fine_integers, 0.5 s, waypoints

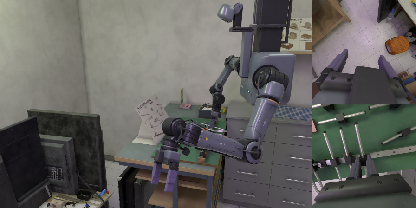R 212 -365 85, 19 -5 -98, -24 -97 0, 19. L 524 622 243, 21 42 -88, 53 -81 -27, 94. Base. Camera 473 1400 769, 8 -96 -28, -100 -8 -2
21248,-36526,8531,30812,-3830,2985,1896,52434,62212,24277,-26428,-7059,-4478,9400,0,0,0

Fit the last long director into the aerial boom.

21237,-36517,7824,30811,-3872,2986,0,52424,62179,24264,-26428,-7060,-4479,9400,-2,5,0
